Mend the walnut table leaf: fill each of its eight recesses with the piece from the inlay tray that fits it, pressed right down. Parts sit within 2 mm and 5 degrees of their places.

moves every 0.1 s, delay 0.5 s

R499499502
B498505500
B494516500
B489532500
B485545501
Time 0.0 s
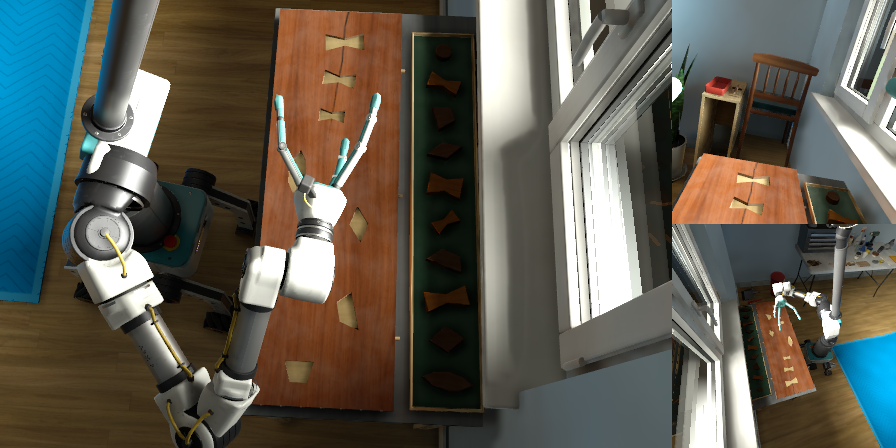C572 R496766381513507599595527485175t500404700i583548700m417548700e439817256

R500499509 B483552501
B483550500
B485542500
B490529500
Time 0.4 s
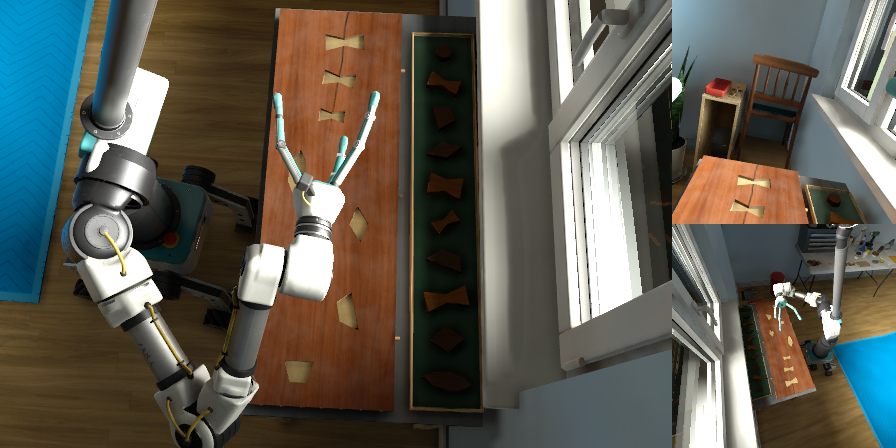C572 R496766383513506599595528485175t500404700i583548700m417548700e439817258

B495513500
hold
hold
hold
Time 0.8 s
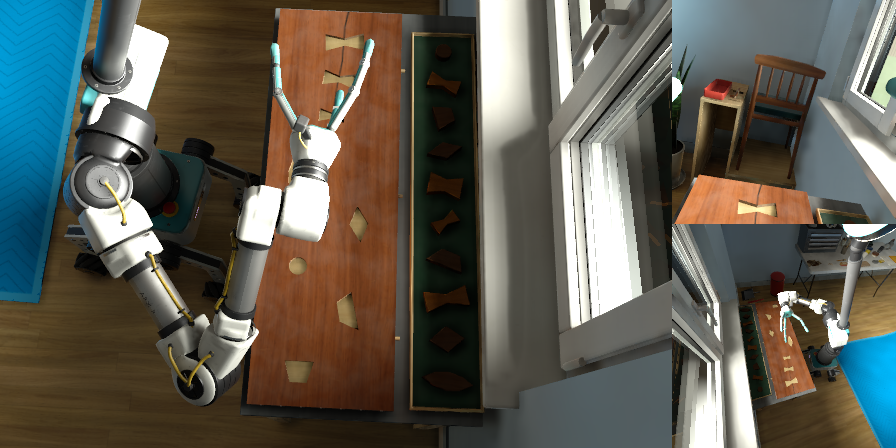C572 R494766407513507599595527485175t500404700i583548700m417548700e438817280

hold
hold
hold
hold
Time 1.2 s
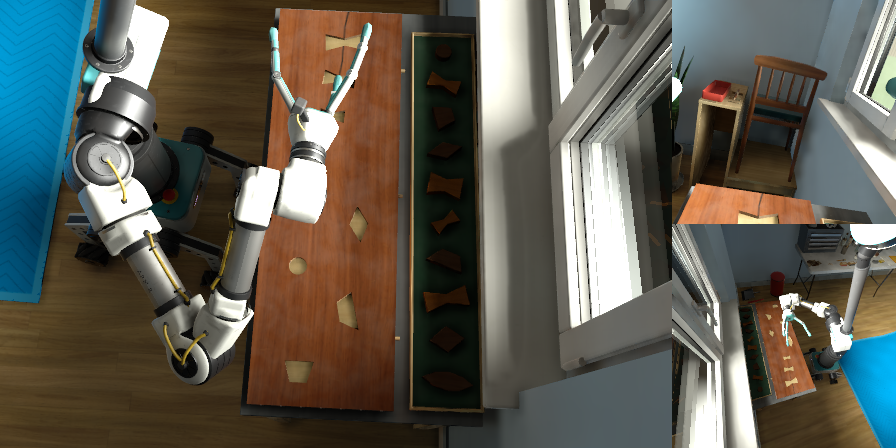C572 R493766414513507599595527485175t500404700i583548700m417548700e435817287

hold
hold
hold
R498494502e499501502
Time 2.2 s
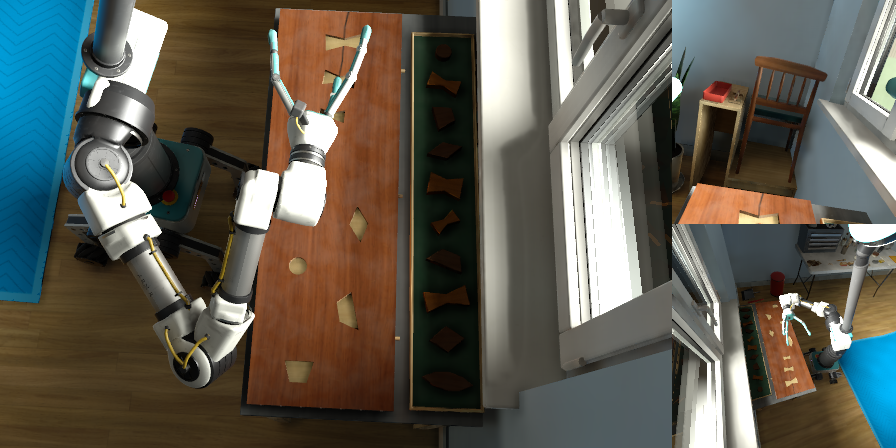C572 R493766413513507599595527485175t500404700i583548700m417548700e436817288

R499473501e491478509
R500473501e491477509
R500472502e491476509
R500472502e492476509
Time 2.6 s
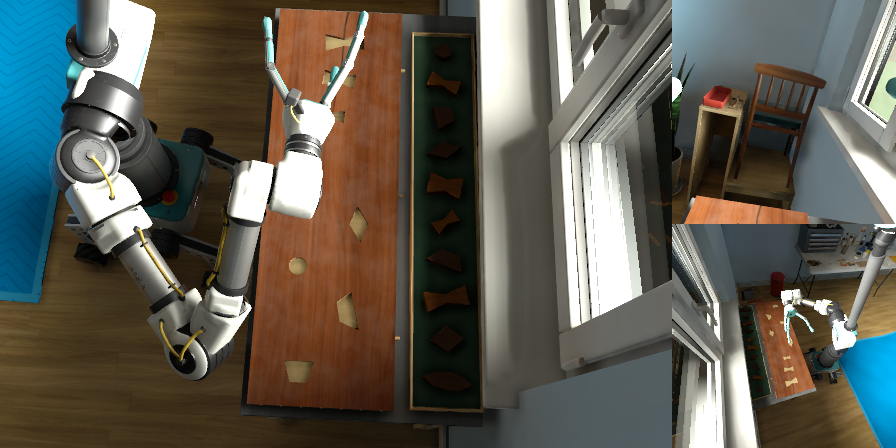C572 R492755414513507599595526486175t500404700i583548700m417548700e435811291

R501474502e492477509
R502475501500500501500e492478509
R502476501e492479509
R502481501e490482509
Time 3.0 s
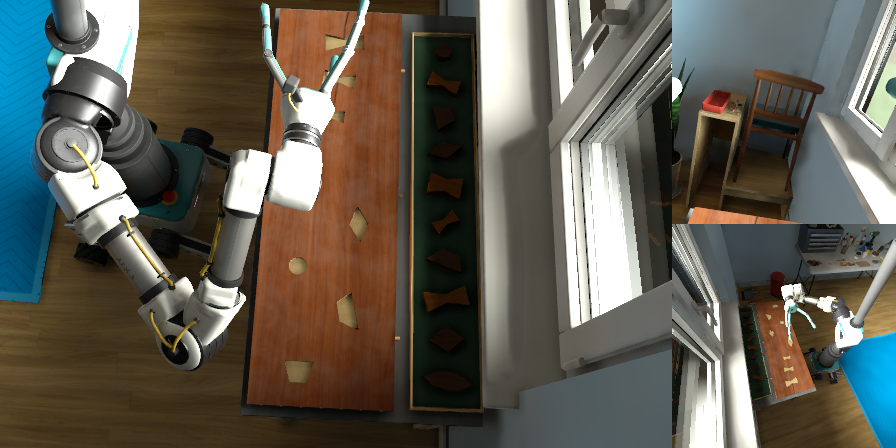C572 R491747413513507599596526486175t500404700i583548700m417548700e433803294

R502489501500501501500e493490507
hold
R501499501
R501499501500500500500
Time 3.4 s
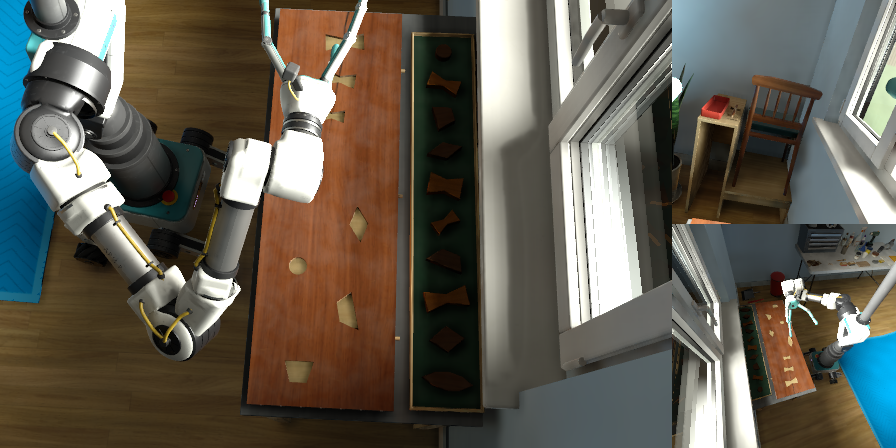C572 R492737413513507599595526486175t500404700i583548700m417548700e431794297

hold
hold
hold
hold
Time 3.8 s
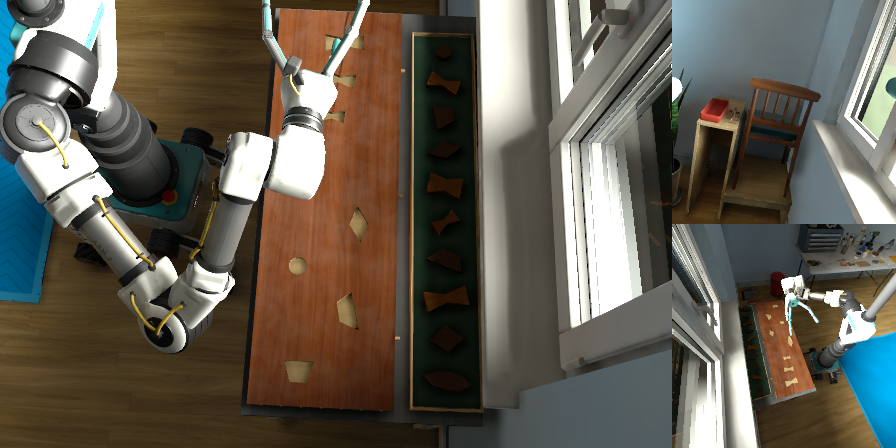C572 R493734413513507599595527485175t500404700i583548700m417548700e429790300

R500499501
R505500500500502499500
R512501498499504498500
R520503495499507497500
R527504491498510496500e493496493
R534506487498513495500e491494491
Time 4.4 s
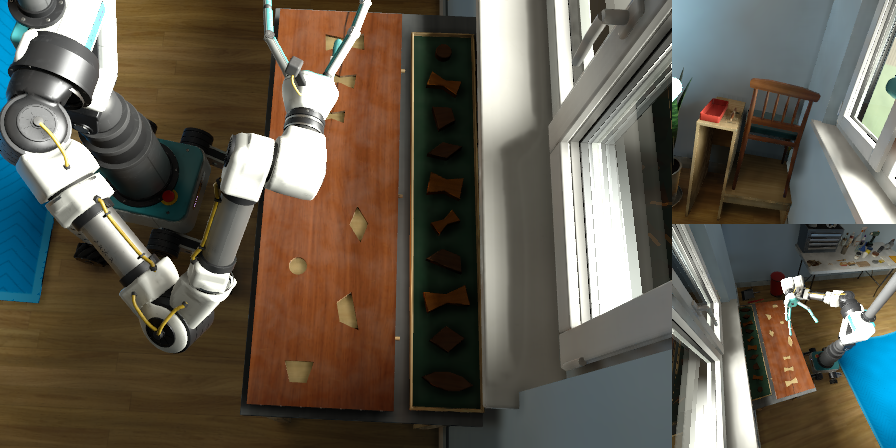C572 R493734413513507599595527485175t500404700i583548700m417548700e429790300

R541508482497516493500e489492489
R546509477496518491500e489493489
R551510471495520489500e488493488
R553510464494522487500e487491487
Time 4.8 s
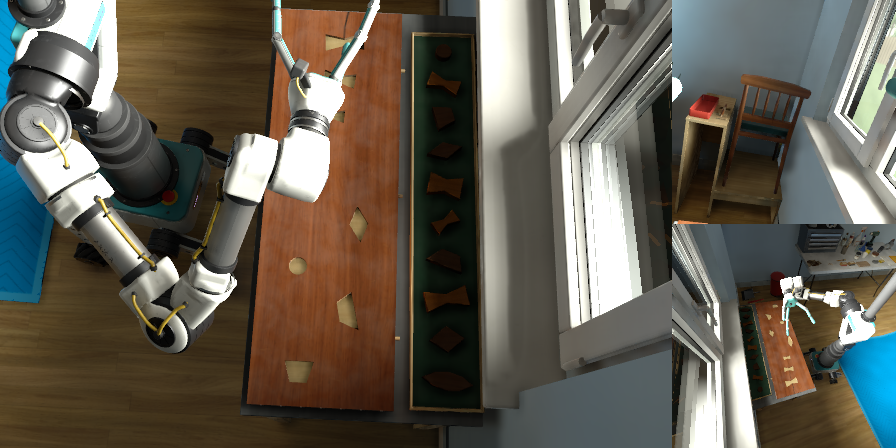C572 R498735412518507598595525481175t500404700i583548700m417548700e429790300

R555510458492523484500e485490485
R554509451490524482500e483489485
R552508446487524479500e482489484
R547506440485524477500e480488484
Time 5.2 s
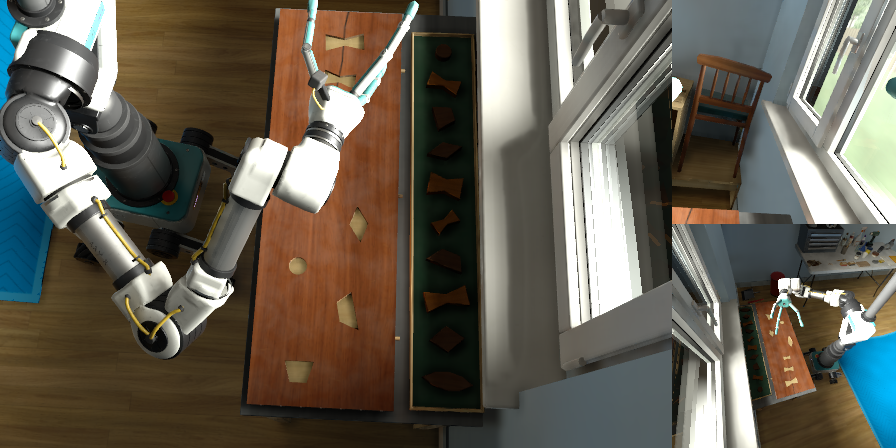C572 R513738405536508593592517464175t500404700i583548700m417548700e427788297

R541504437482523475500e478487483
R534503436480522473500e476487483
R526501437476520472500e475487484
R517501441473517471500e474487484
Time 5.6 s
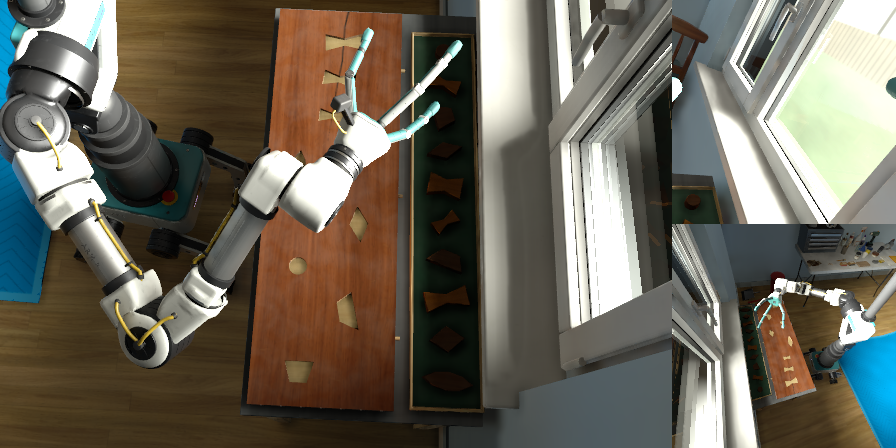C572 R533742389559508580580497441175t500404700i583548700m417548700e423784293

R508499448469513470500e474486485
R500498459465510469500e476485486
R494492472462506468500e480484489
R490487489458503468500
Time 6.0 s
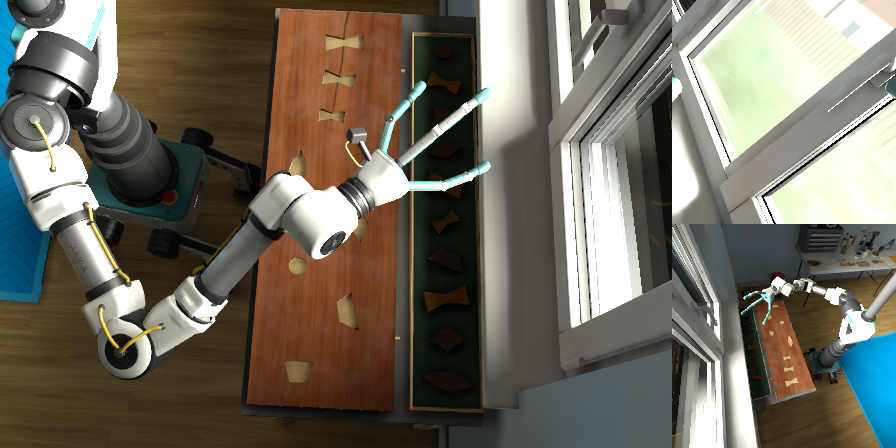C572 R548743367579502561557463427175t500404700i583548700m417548700e416780288

R487483504455500467500
R485483516452498467500e498481496
R484487524449496468500e500478497
R483497528447494470500
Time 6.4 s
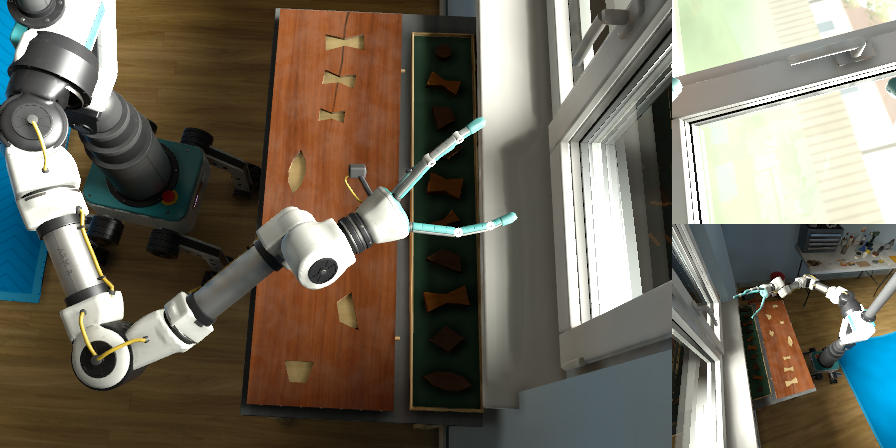C572 R552742348587493549527424441175t500404700i583548700m417548700e408775283

R483509528446493472500
R483522525446492474500e499480498
R485533520445491476500e498482498
R487544512445491479500e500483499
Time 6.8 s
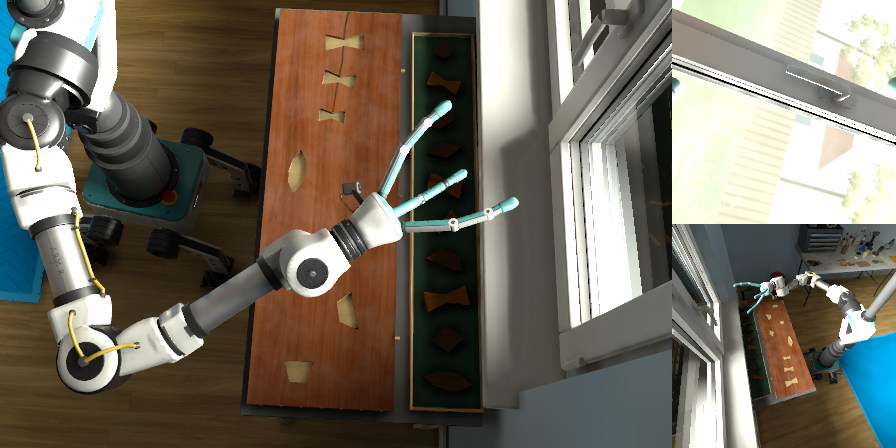C572 R548737349584488553493401489175t500404700i583548700m417548700e404769280

R488552503445490483500e499482499
R490558492445490486500
R492562481446491489500
R493563470447492491500
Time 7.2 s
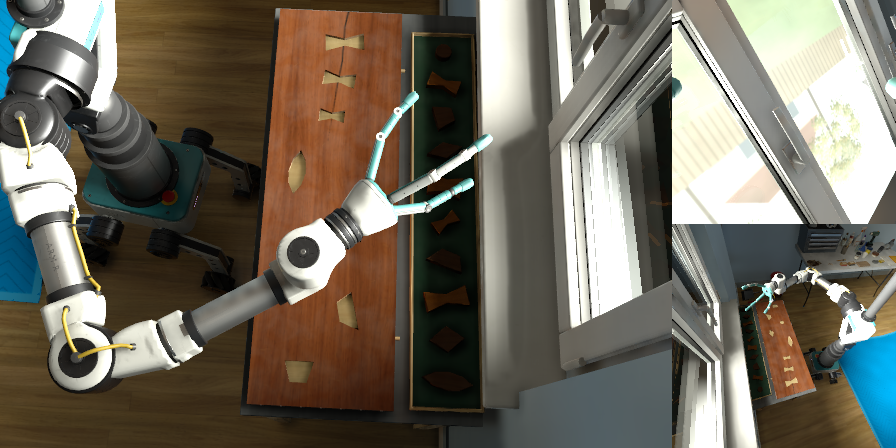C572 R542741358577498564461419545175t500404700i583548700m417548700e404761279

R494563459449492494500
R494559450451493497500
R495555442453494499500
R494549437455495500500
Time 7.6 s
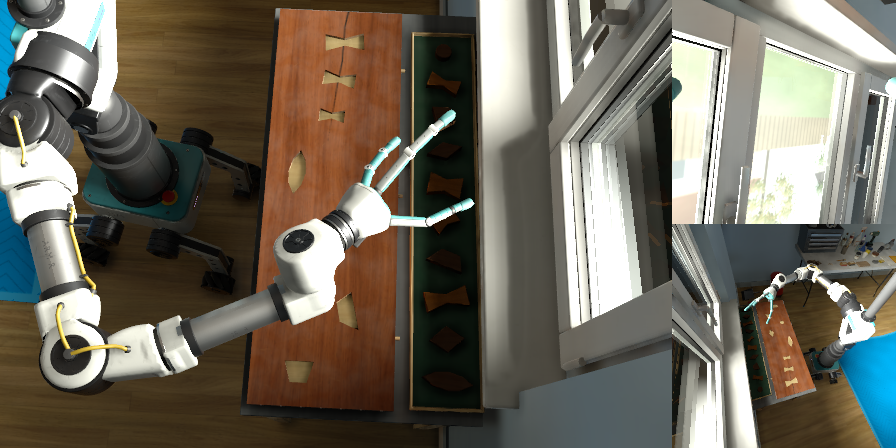C572 R539758360573521565444462574175t500404700i583548700m417548700e403755279

R493543433457496502500e496487500
R492536431460497503500e495486500
R492529431464498504500e495487500
R491523434467499505500
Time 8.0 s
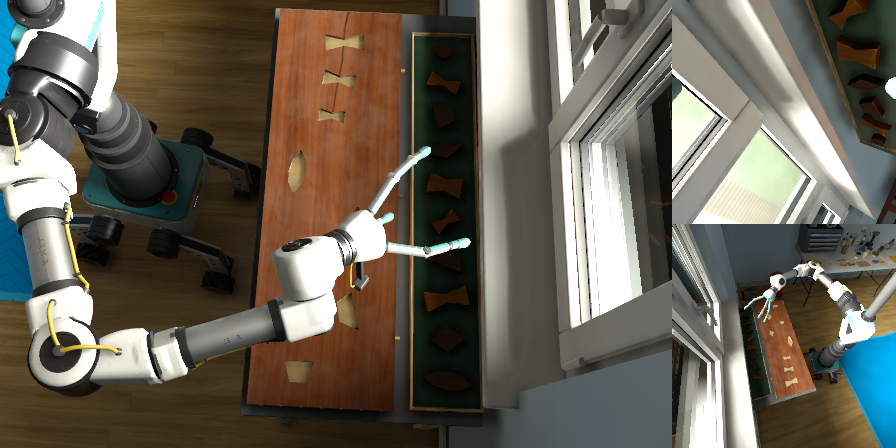C572 R536784344570552548435518574175t500404700i583548700m417548700e401750278

R491517437470500505500
R490512443473500505500
R490508448477501504500e497494500
R491505455481501504500e497494500
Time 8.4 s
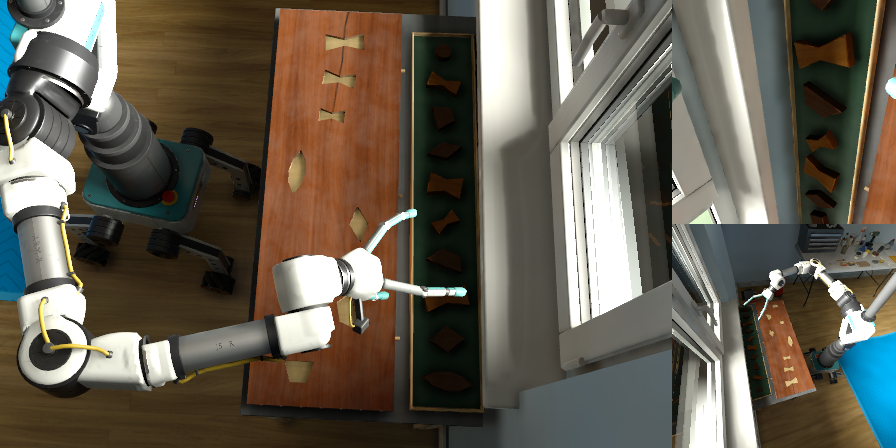C572 R534800320568570522432549554175t500404700i583548700m417548700e399746278

R492503463484501503500e500494501
R494500473488501503500
R495499482491501502500
R497499490
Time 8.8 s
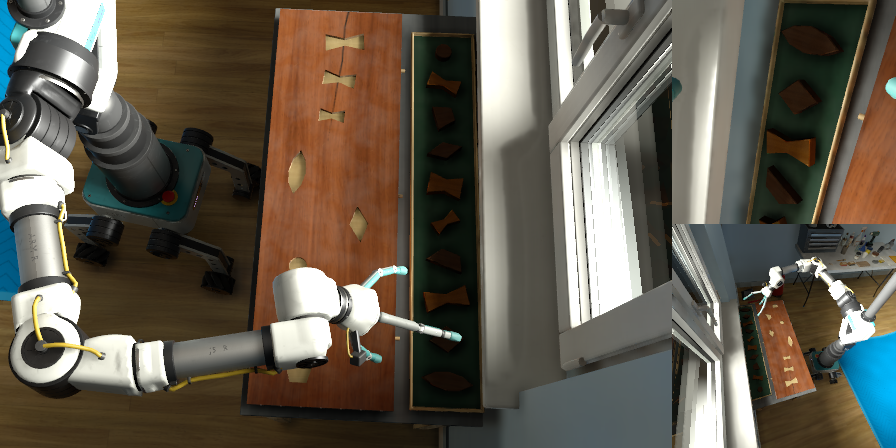C572 R531806297564577498428560535175t500404700i583548700m417548700e398743278

R498499496
hold
hold
hold
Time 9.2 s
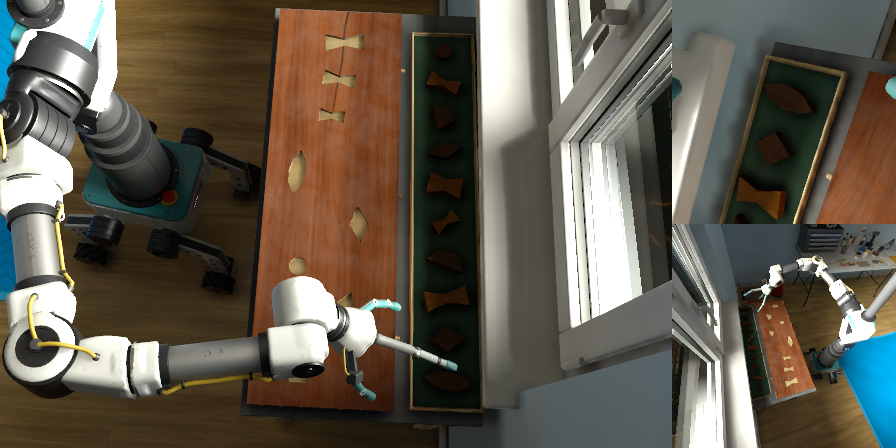C572 R528808284561578484426563525175t500404700i583548700m417548700e397741278

hold
hold
hold
R499498503
R499497503
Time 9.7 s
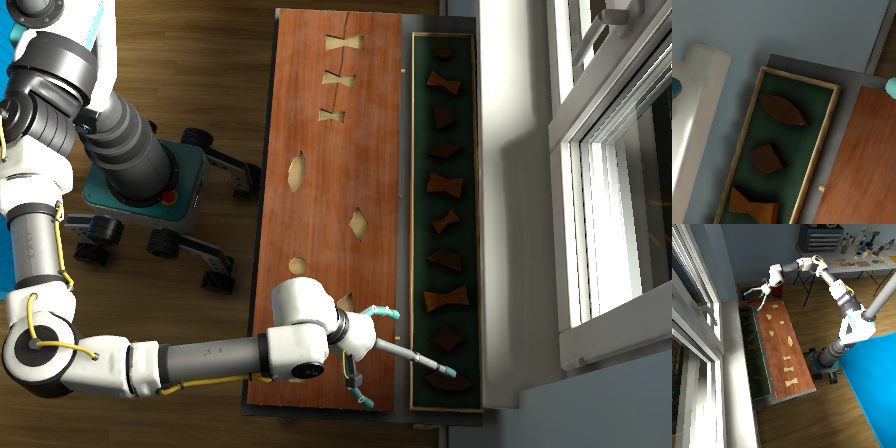C572 R528808281560578481426563524175t500404700i583548700m417548700e397740278

hold
hold
R499498502
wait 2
R499508502t500505500i495497500m505497500
R500517501t500511500i490495500m510495500
R503519500t500512500i490494500m510494500
R507513499t500511500i491494500m509494500
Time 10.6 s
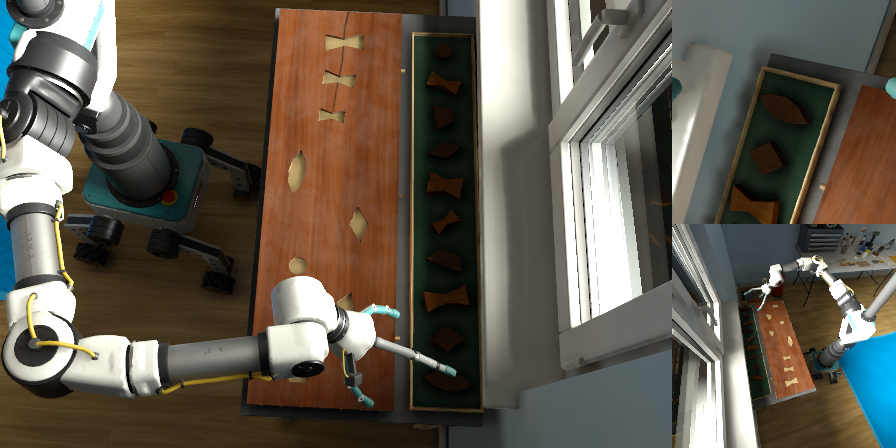C572 R528808282560578481426563524175t500404700i583548700m417548700e397740278

R511508499t500511500i491494500m509494500
R514508498t500511500i490495500m510495500
R516509498t500511500i490495500m510495500
R517511496t500511500i490495500m510495500
R517511497499499500500t500511500i490494500m510494500
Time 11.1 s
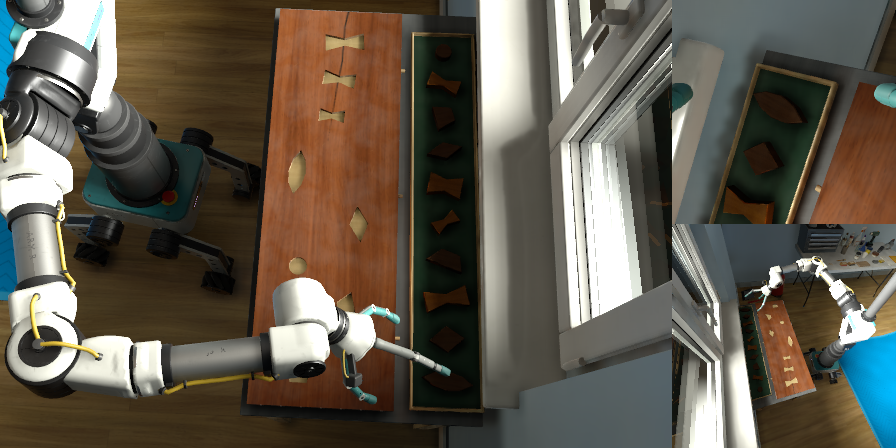C572 R528812282560578481426563524157t500415700i573543700m427543700e398741278

R517512497t500511500i490494500m510494500
R517512497t500511500i490494500m510494500
R517512497t500511500i490494500m510494500
R518512497t500512500i490494500m510494500
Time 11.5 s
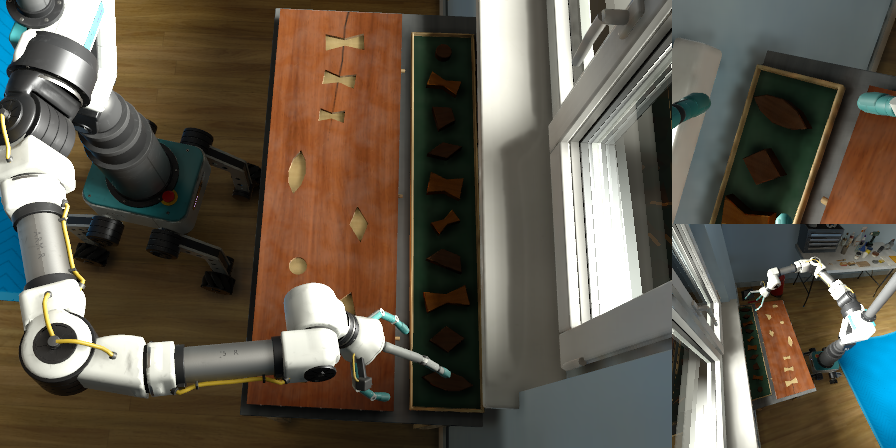C572 R532815281560578481426563524128t500430700i561535700m439535700e402742279

R517512497t500512500i490494500m510494500
R517511497t500512500i490494500m510494500
R515510497t500503499i496497499m504498499e518507508
R513508498t500515497i482489496m518489496
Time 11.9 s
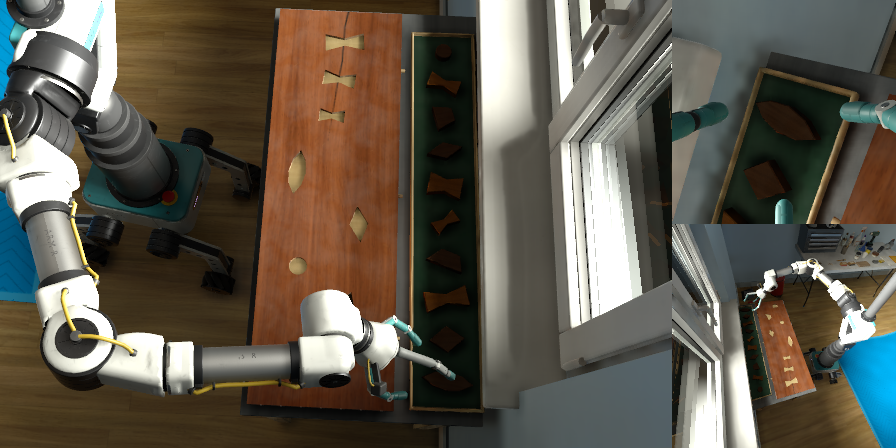C572 R538819279560578481425563523101t500443700i550529700m450529700e408744281

R510505499t500504500i497498500m503498500
R506502500t500509499i489494498m511494498
R502501500t500496502i505504502m495503502
Rt500496501i504503501
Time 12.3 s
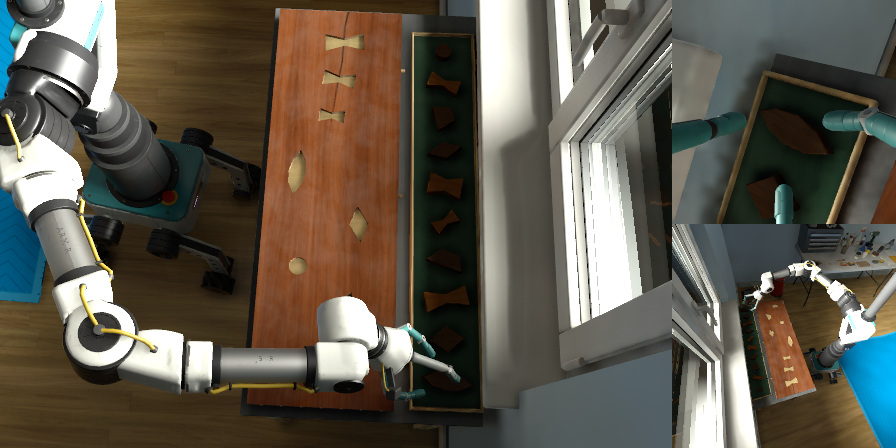C572 R544824278560578482425563523071t500459700i537521700m463521700e414746284

hold
hold
hold
hold
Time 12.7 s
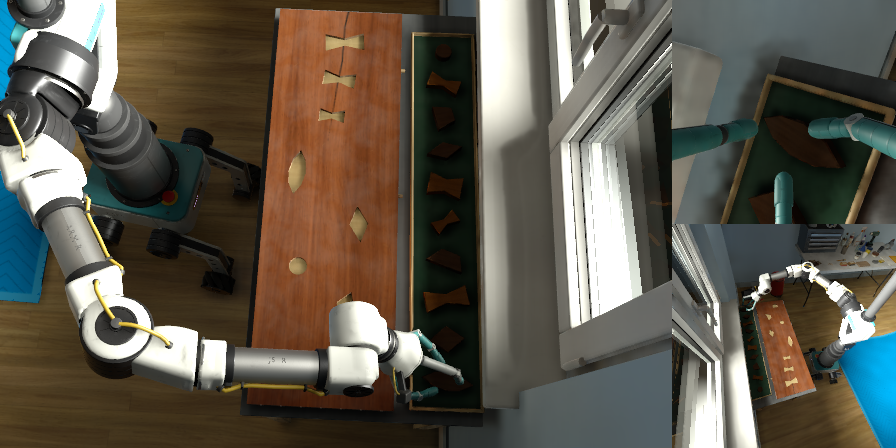C572 R549827277560578481425563523045t500470699i525514698m475514698e418747286

R500500501
R502503501
R506509501
R509514500
R510516499
R509517499500501500500
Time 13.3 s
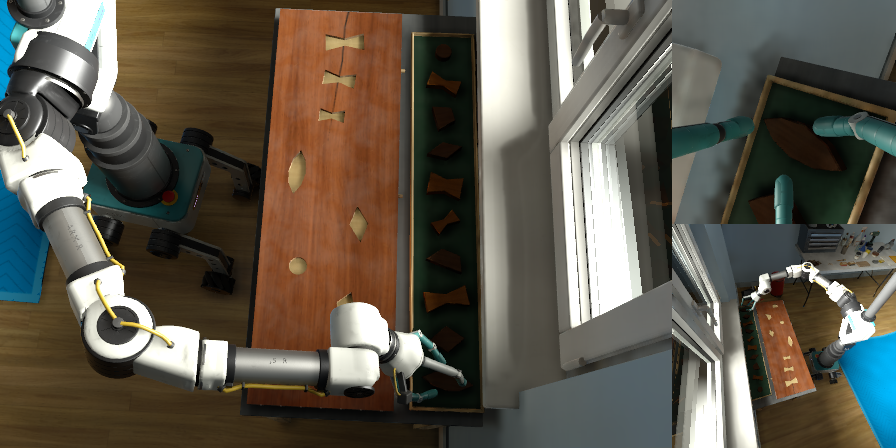C572 R549827276560578481426563523054t500466700i529517699m471516700e418747286

R506512499
R503507501
R500502501
hold
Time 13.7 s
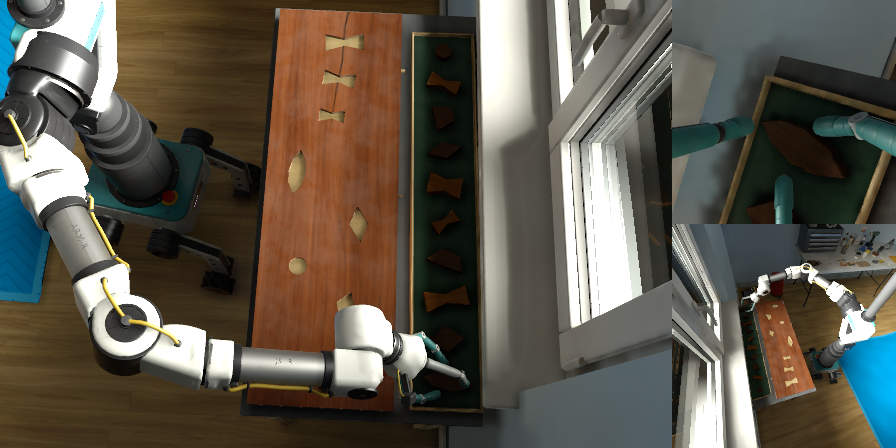C572 R551831276560578481425563523054t500466700i529517699m471516700e420749287

hold
hold
R499499502t500503500i498499500m503499500
R499500502t500509500i493496500m505497500
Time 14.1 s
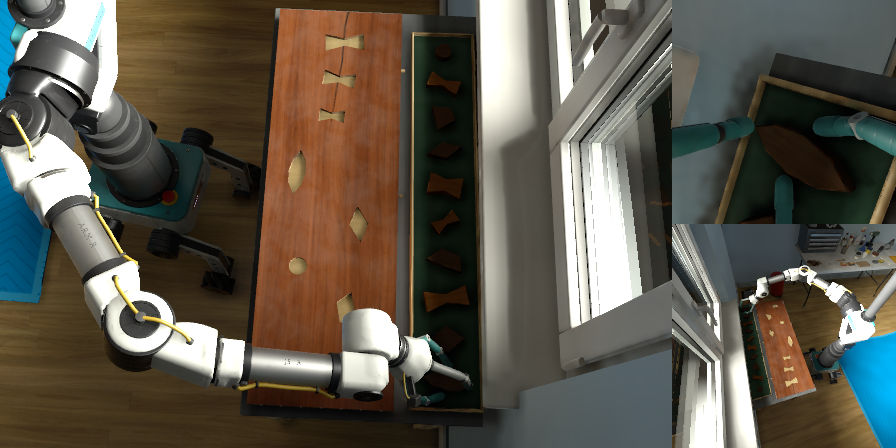C572 R554835275560578481426563523054t500466700i529517699m471516700e424752289

Rt500510500i491495500
Rt500505500i496498500m504497500
Rt500503500i497498500m505497500
Rt500504499i496497499m506497499
Ri495497499
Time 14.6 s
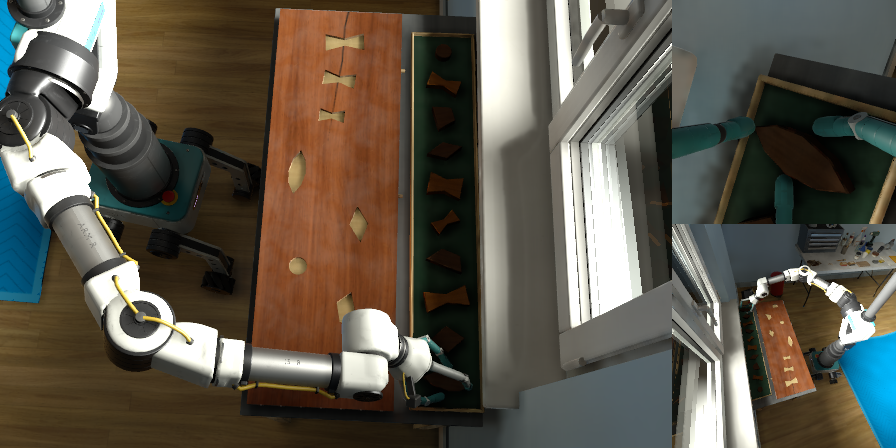C572 R553836275560578481426563523051t500468700i528516699m473516700e424752289

hold
R498496501t500498501i497500500m503500500
R497492502m504500500
R492483504i496500500
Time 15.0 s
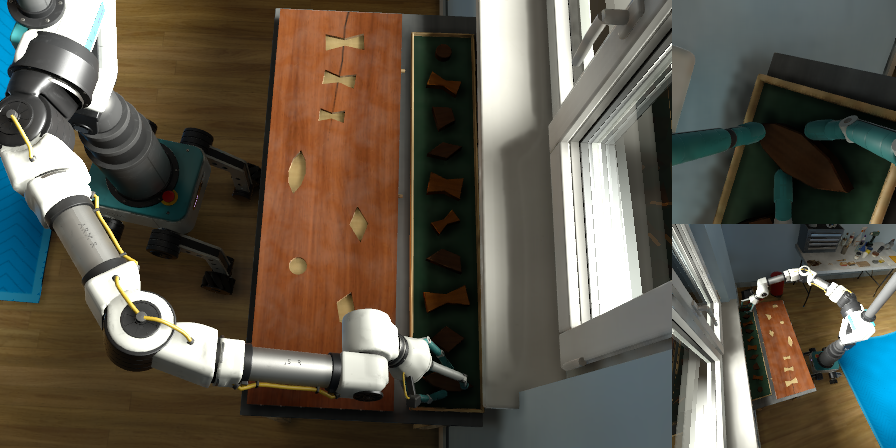C572 R554836275560578481426563523037t500477700i523513700m477512700e424752289

R486474507m505499499
R481467514500498500500i495500499m506499499
R478466522500496500500i494500499
R473473535500490500500
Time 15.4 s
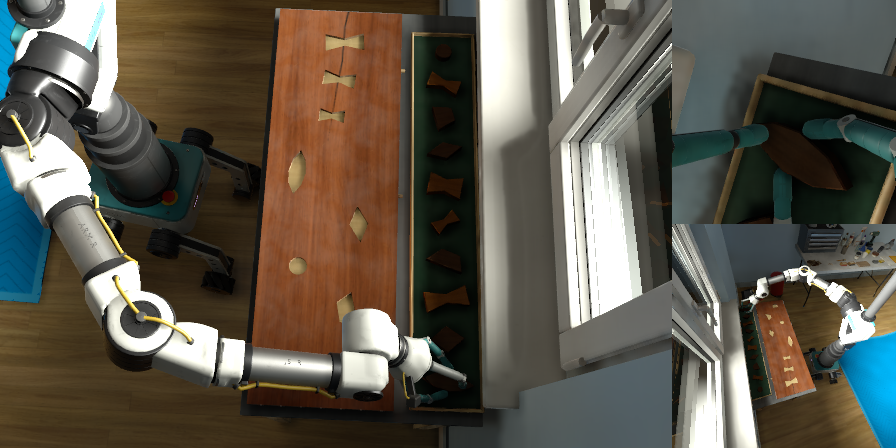C572 R553836275560578481426563523036t500478699i523511700m477512700e424752289

R469482547500484500500i493499499m507498498e469493486
R464490558500476500500e467501485
R461495565501471500500i492499498m508498498e468506486
R459498569501467501500
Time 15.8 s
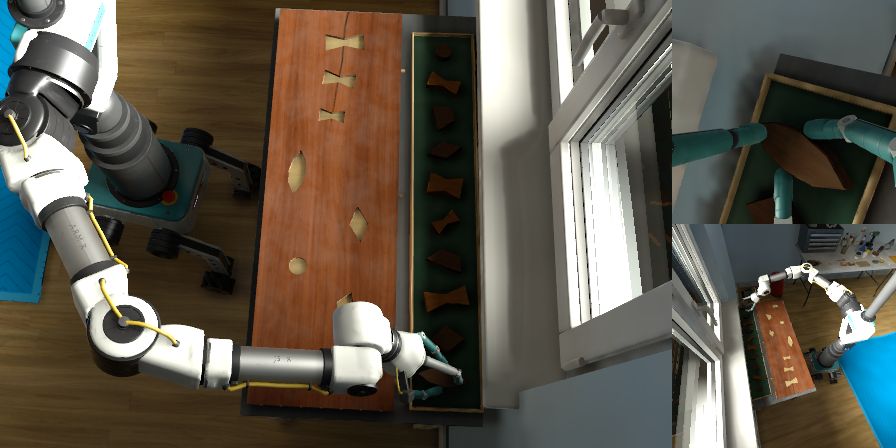C572 R549828278560578481426563523036t500477700i523512700m478512700e420749286

R459499571501465500500i491498498m508498498
R459498572501465500500i491498498
R459498572500465500500m509498498
R460498572500465500500i490498497
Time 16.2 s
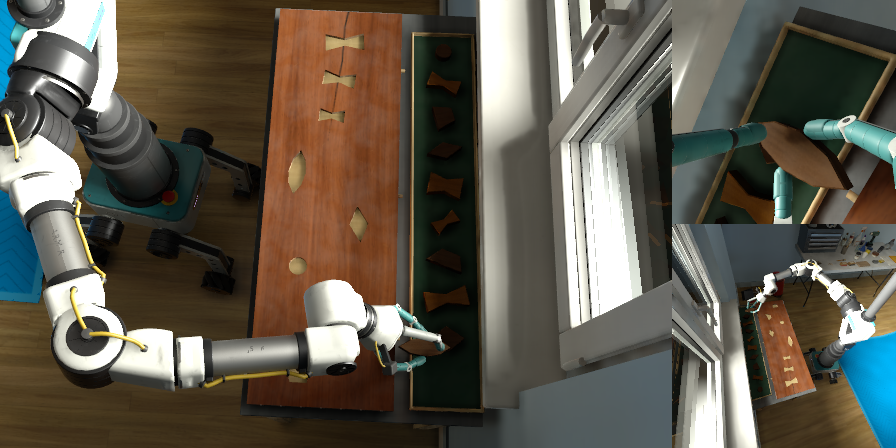C572 R540823294563577493423563508036t500477700i523512701m478512700e410745282

R460499572501464500500m510499497
R461499572501464500500i490498497e501509500
R461499572501464501500i490498497m511499497
R462499572501465500500i489498497
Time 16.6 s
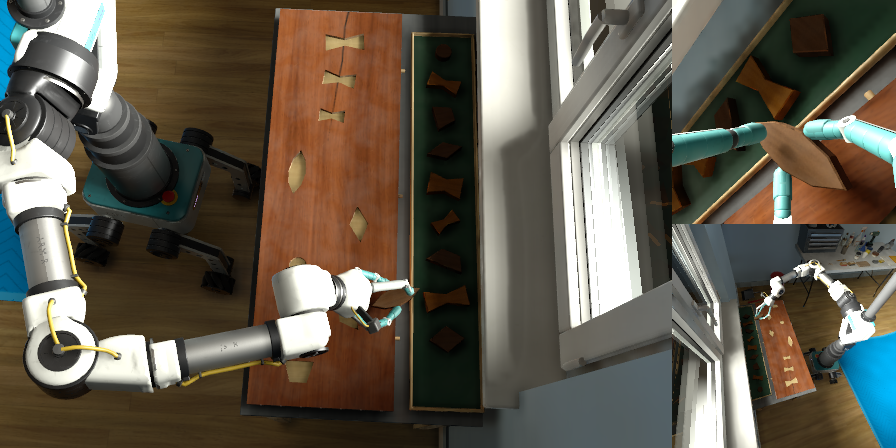C572 R528823315561578514424563482036t500477700i522512700m478512700e400748278

R462499573501465500500
R463502571501465500500m512498497
R465504567500467500500i488498497
R471506556500472500500m513498497e527507510
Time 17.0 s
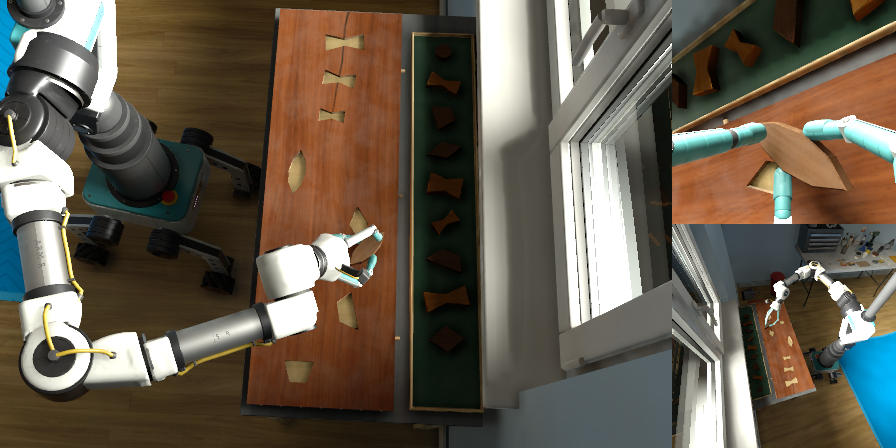C572 R513823343549578539440563451035t500477700i522512700m478512699e397752277

R478505543500478500500e524505510
R486504527501485501500i487498497e515504506
R492502515m514498497
R497501507500496500500
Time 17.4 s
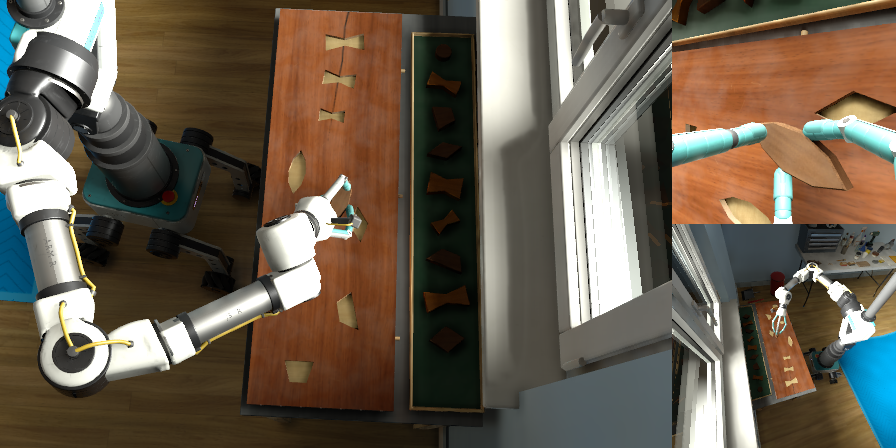C572 R499823368530578555464563431035t500477700i522512699m478512699e402754279

R498500503i486497497
Rm515498497
R499499501500500500500i485497497
hold
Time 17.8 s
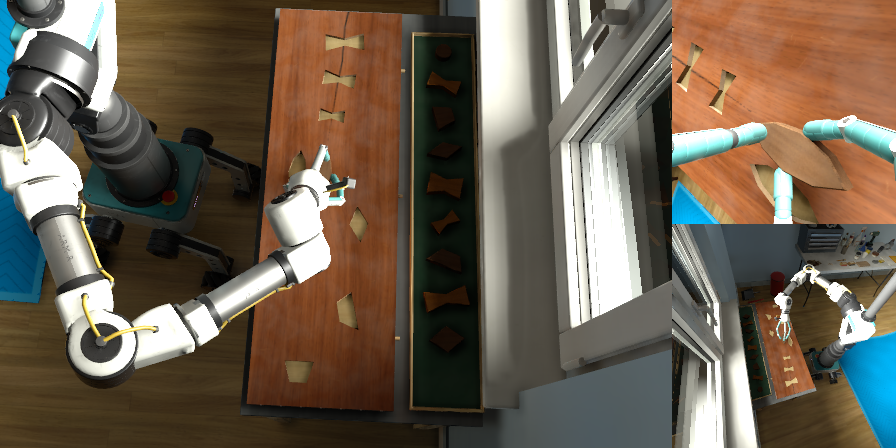C572 R491825381515578561481563425035t500477700i522512699m478512699e411755282

Rm516498497
Ri485497496m516498496
R495499502500501500500i484497496
R489501504500502500500m517497496
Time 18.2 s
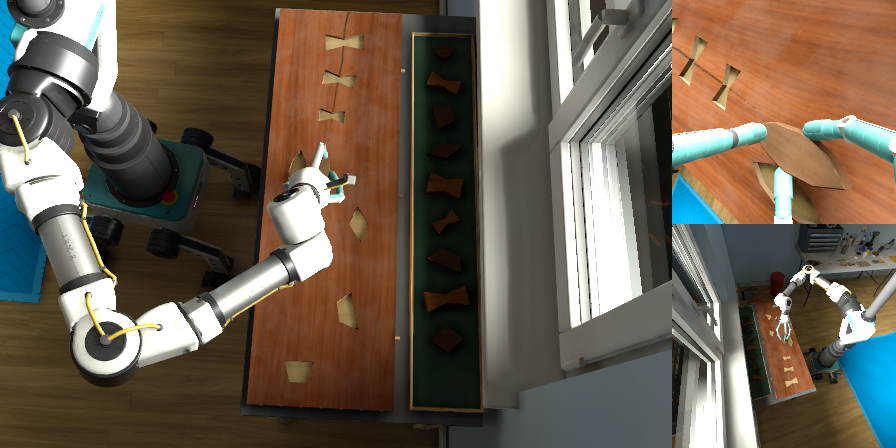C572 R491826382514578561483563424035t500477700i522512700m478512700e412755282

R479503506500503500500
R469505508500504500500i483497496
R467507509500504500500m517497496
R471508508500504500500m518497495
R481508506
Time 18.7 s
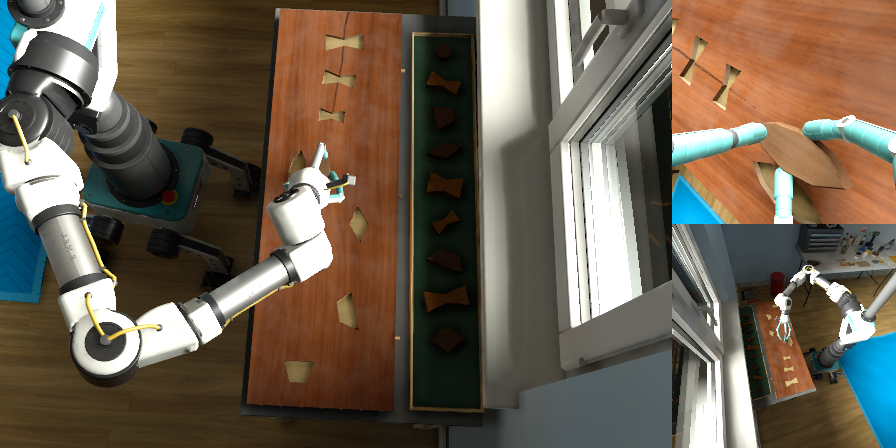C572 R491826382514578561483563424035t500477700i522512700m478512700e412756282

R490508504i482497495
R496507502
R498506501t500499500i482498495
R499504501t500493500i487501496m513501495
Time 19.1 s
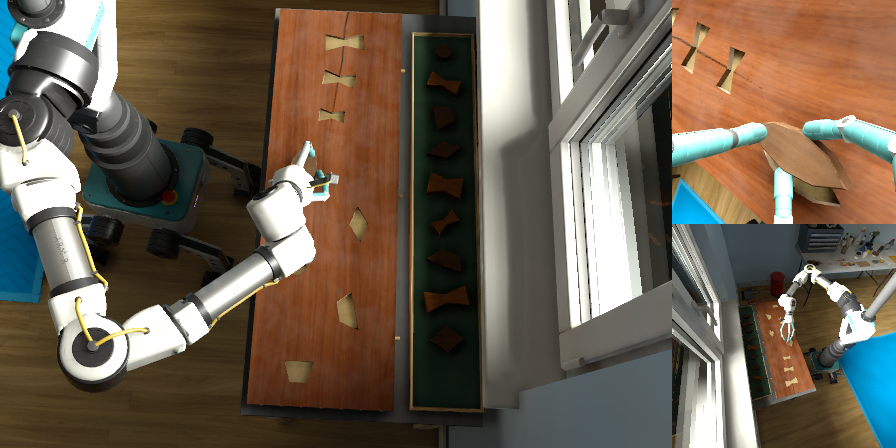C572 R483827384517578561479563425035t500477700i522512700m478512700e407756280

R499503501t500491500i490503496m510502496
Ri491503496m509503496
Ri492502497m508503497
Ri493502498m507503498
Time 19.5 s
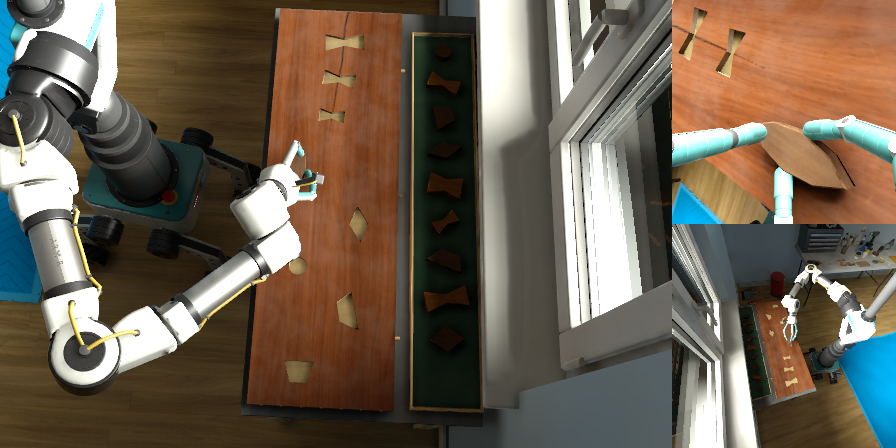C572 R478830386518578560478563426035t500477700i522512700m479512700e404757279

Ri494503498m506503498
Ri495503499m505504499
Ri496503500m504503500
R499497501t500498500i499503500m501503500
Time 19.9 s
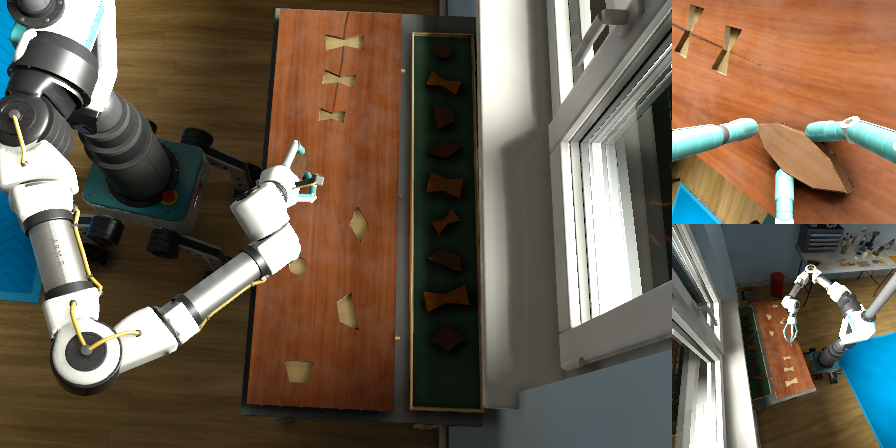C572 R478832386518578561478563426042t500469700i522514698m478513698e404757279

R499491501i501503500m499502500
R500485501i502503501m498502501
R501481501i503501501m497501501
R504483499i505499501m495499502
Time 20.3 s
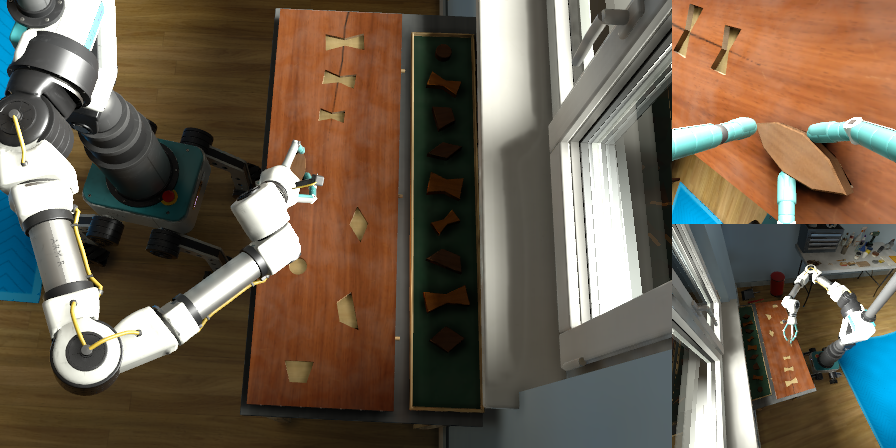C572 R478832386518578561478563426044t500468700i522516698m478516697e404757279

R508488496i504498501m495498501e500495500
R511494494
R512501494i502499500
R509507495
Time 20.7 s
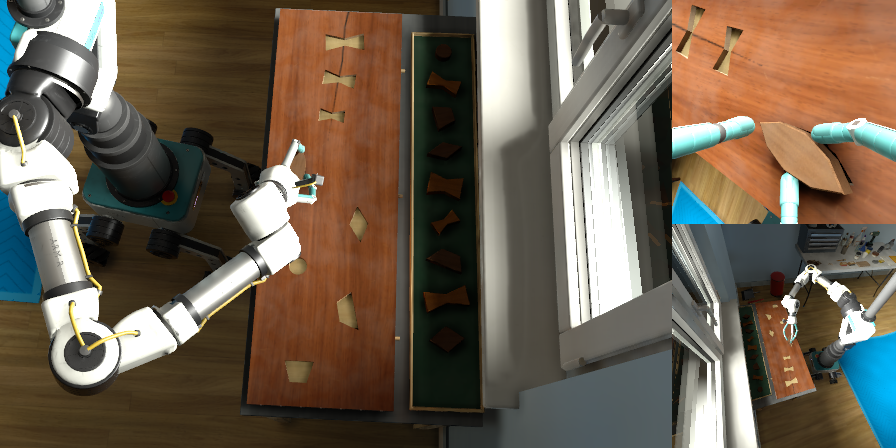C572 R478830385518578560478563426049t500466700i524519698m477519698e404757279

R505513497
R502514499
R500511500
Rm498506502
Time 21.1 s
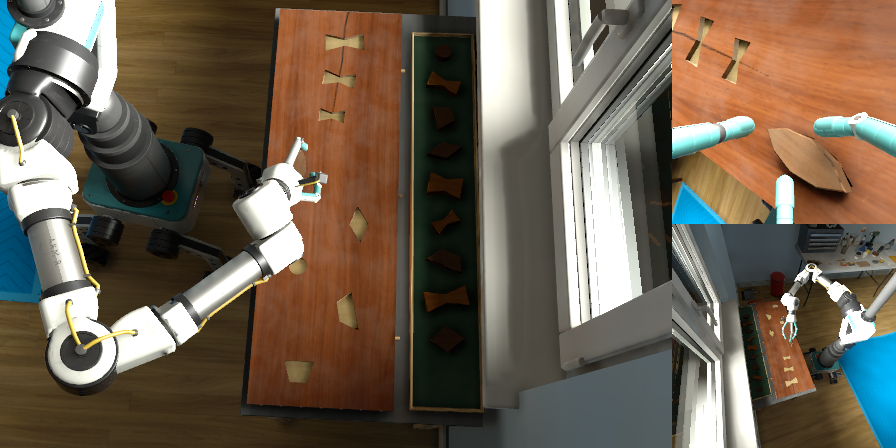C572 R480826384518578560478563426054t500466700i529517700m471517700e404755279

Rm497509502
Rm496511503
Rm495513503
Rm494515504
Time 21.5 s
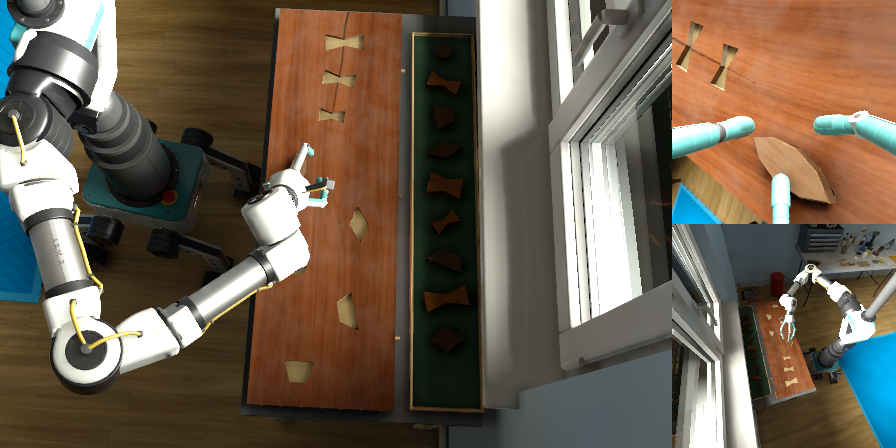C572 R483829382518577561478563426052t500466700i530517699m472512698e405756280

R499499502m494516504
R499494502m493518504
R496487502498500499500m493519503
R492481502496500500500m493520502
R487481501495500501500
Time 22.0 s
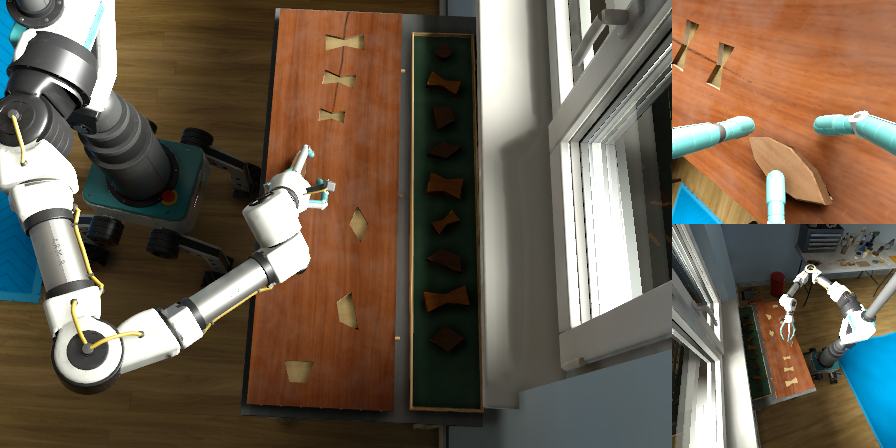C572 R483830382517578561477563426051t500466700i530517699m473508697e406757280

R483484502494500501500
R485490501495500501500m501495500
R489494502m504489499
R494498501m504489499
